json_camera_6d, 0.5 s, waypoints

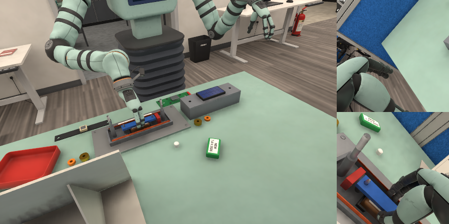R -100 31 642, 9 79 60, 40 53 -75, 28, tips 13 19 104, 17 59 105, 4 60 105. L 359 -315 763, 9 79 60, -40 -53 75, 81, tips 13 10 103, 18 -89 104, 3 -90 105. Base. Camera 1293, -9 -79 -60
{"right": {"position": [-0.100, 0.031, 0.642], "rotation": [0.913, -0.306, 0.270, 0.398, 0.525, -0.752], "gripper": 0.028, "thumb": [0.013, 0.019, 0.104], "index": [0.017, 0.059, 0.105], "middle": [0.004, 0.060, 0.105]}, "left": {"position": [0.359, -0.315, 0.763], "rotation": [-0.913, 0.306, -0.270, -0.398, -0.526, 0.751], "gripper": 0.081, "thumb": [0.013, 0.010, 0.103], "index": [0.018, -0.089, 0.104], "middle": [0.003, -0.090, 0.105]}, "base": [0.000, 0.000, 0.000]}

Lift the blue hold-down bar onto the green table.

{"right": {"position": [-0.099, 0.031, 0.642], "rotation": [0.913, -0.307, 0.269, 0.398, 0.524, -0.753], "gripper": 0.017, "thumb": [0.013, 0.026, 0.105], "index": [0.017, 0.052, 0.105], "middle": [0.003, 0.058, 0.106]}, "left": {"position": [0.359, -0.315, 0.763], "rotation": [-0.913, 0.305, -0.270, -0.398, -0.526, 0.752], "gripper": 0.081, "thumb": [0.013, 0.010, 0.103], "index": [0.018, -0.089, 0.104], "middle": [0.003, -0.090, 0.105]}, "base": [0.000, 0.000, 0.000]}
